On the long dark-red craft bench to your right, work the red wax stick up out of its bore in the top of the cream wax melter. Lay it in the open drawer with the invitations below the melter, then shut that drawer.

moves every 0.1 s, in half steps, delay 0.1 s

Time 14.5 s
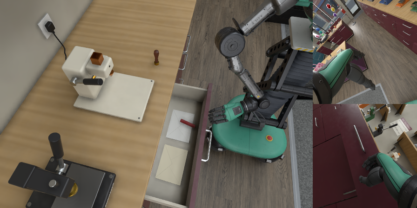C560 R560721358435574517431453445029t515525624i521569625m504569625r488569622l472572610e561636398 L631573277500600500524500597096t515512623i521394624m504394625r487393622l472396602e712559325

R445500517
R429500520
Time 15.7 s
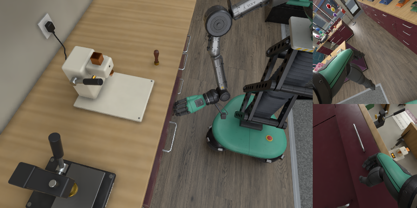C560 R518721369435574516432452444029t515525624i521569625m504569625r488569622l473572609e548622410 L631573277500600500524500597096t515512623i521394624m504394625r487393622l472396602e713559325

R466500510r499502500l498501500
R474500507r500501500l499500500
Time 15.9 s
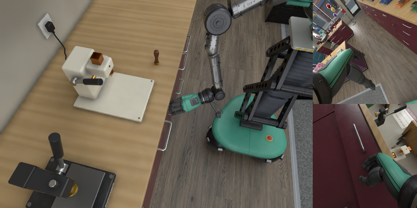C560 R513721370435574516432452445029t515525624i521569625m504569625r488570622l472572609e547621411 L631573277500600500524500597096t515512623i521394624m504394625r487393622l472396602e713559325

Rr500499500l500499500
R491500504
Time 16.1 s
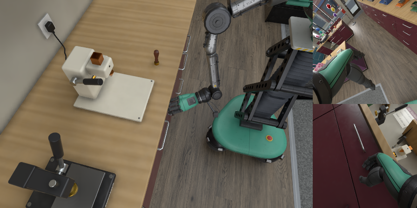C560 R511721370435574516432452445029t515525624i521569625m504569625r487570621l472571609e547621412 L631573277500600500524500597096t515512623i521394624m504394625r487393622l472396602e713559325

Rl500501500
hold
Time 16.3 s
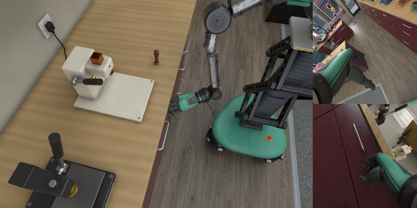C560 R510721370435574516432452444029t515525624i521569625m504569625r488568621l473570609e547621412 L632573277500600500524500597096t515512623i521394624m504394625r487393622l472396602e713559325

Rl499502500
R502498501t500494500i500505500m500506500r499508500l499509500
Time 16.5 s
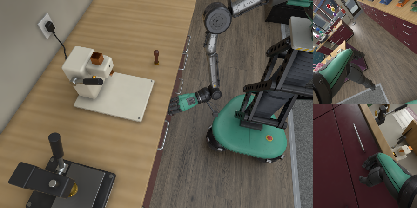C560 R510721370435574516432452444029t515525624i521569625m504569625r488568621l473570609e547621412 L632573277500600500524500597096t515512623i521394624m504394625r487393622l472396602e713559325

R514494498t500489500i500511500m500512500r499517500l498514500
R535488493t500487500i500513500m500513500r499518500l498519499
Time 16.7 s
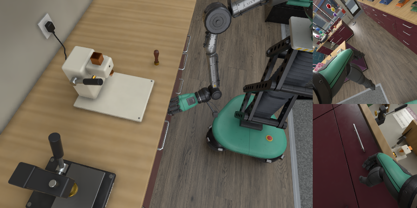C560 R510721371435574516432452444031t515524624i521570625m504570625r488569621l473571609e547621412 L631573277500600500524500597096t515512623i521394624m504394625r487393622l472396602e713559325

R556482486r500516500l499516498
R567478482r500503500l501505500
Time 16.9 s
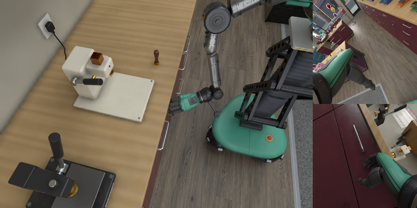C560 R513720370435574516432452445049t515515625i522579625m504579625r487582621l472583609e547620412 L631573277500600500524500597096t515512623i521394624m504394625r487393622l472396602e712559325

R567478482r501498500l501497501
R555482485e502502487
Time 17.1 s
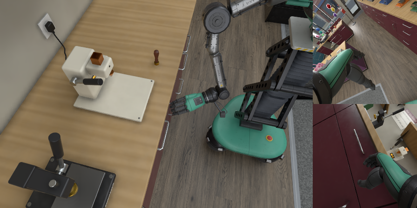C560 R520718368435574516432452445056t515511625i522583625m504583625r487588621l472591608e547620412 L631573277500600500524500597096t515512623i521394624m504394625r487393622l472396602e712559325

R540488491r500497500e502502487 L499500502
R522492496l500499500
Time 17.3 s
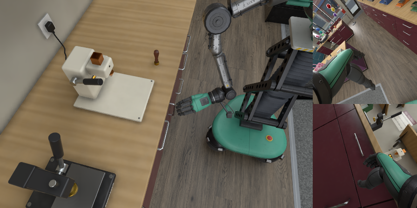C560 R526716367435574516432452445057t515511624i522583625m504583625r488585621l473587609e547621411 L631573277500600500524500597096t515512623i521394624m504394625r487393622l472396602e713559325

R510496498r500499500
L500498500
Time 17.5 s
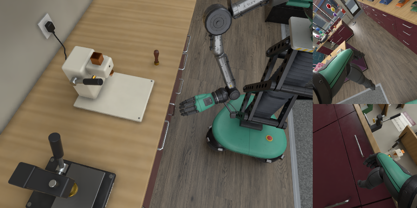C560 R529715366435574516432452445057t515511624i522583625m504583625r487584621l473586609e547621410 L631574277500600500524500597096t515512623i521394624m504394625r487393622l472396602e712559325

hold
hold
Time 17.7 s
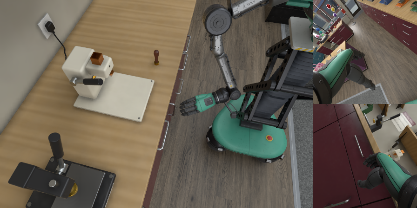C560 R529715366435574516432452445057t515511624i522583625m504583625r488583621l473586609e547621410 L631573277500600500524500597096t515512623i521394624m504394625r487393622l472396602e712559325

hold
hold
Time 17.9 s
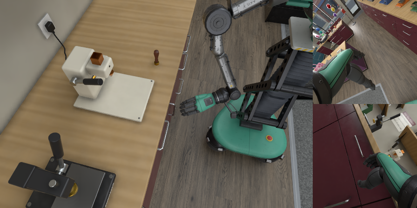C560 R529715366435574516432452445057t515511624i522583625m504583625r488583621l473586609e547621410 L631573277500600500524500597096t515512623i521394624m504394625r487393622l472396602e712559325

hold
hold
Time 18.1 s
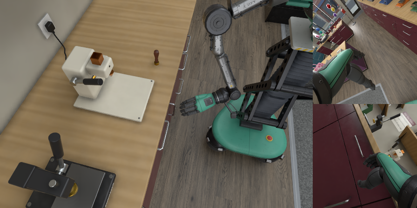C560 R529715366435574516432453445057t515511624i522583625m504583625r488583621l473586609e547621410 L631573277500600500524500597096t515512623i521394624m504394625r487393622l472396602e712559325

hold
hold
